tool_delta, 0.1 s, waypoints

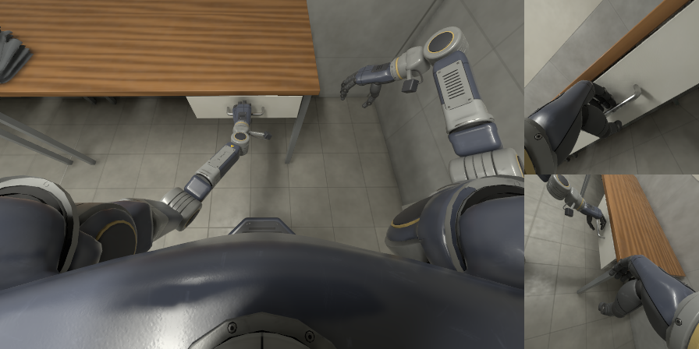R 319 502 469, 0 100 0, -87 0 50, 61, tips 15 9 124, 21 85 125, 4 85 125, -13 85 122, -28 87 109. L -65 685 555, 0 82 57, 0 57 -82, 33, tips 15 -24 125, 21 -70 125, 4 -74 127, -13 -71 121, -28 -73 110. Base. Head 0 69. Camera 1379, 0 93 36, 100 0 0

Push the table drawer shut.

R500500500500500500499t499499500i500500500m501500500r500500500l500500500 L499498499500500500505t500501500i500501500m500491501r500500500l500500500 B500500500 E502495
